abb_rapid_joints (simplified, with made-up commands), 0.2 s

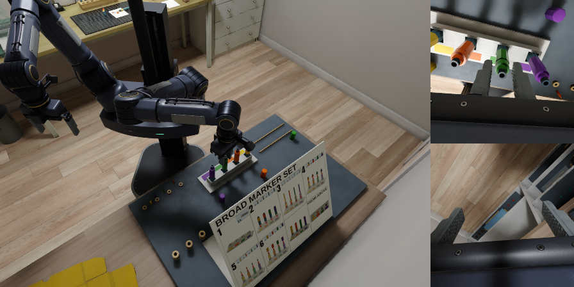R joints -29 8 -16 101 -18 77 18, 390 -201 1077, 0 0 -100, 0 100 0, 110. L joints -32 80 -122 108 67 96 148, 376 366 971, 0 0 -100, 79 -62 0, 28. Torso joints 496. Base. Camera 905 366 1726, -62 -4 -78, -9 100 2
T_ROB_R: MoveAbsJ [-29.0,7.6,-15.5,100.8,-17.9,77.4,18.3], v10, fine, tool0;
T_ROB_R: g_MoveTo 110.0;
T_ROB_L: MoveAbsJ [-31.6,80.2,-121.6,107.6,67.0,96.1,147.7], v10, fine, tool0;
T_ROB_L: g_MoveTo 27.5;
Set_torso [496.4];
Set_base [0.0,0.0,0.0];

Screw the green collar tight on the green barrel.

T_ROB_L: MoveAbsJ [-31.7,80.1,-121.6,107.5,66.9,96.1,147.6], v10, fine, tool0;
T_ROB_L: g_MoveTo 25.8;
Set_base [0.1,-0.1,0.0];
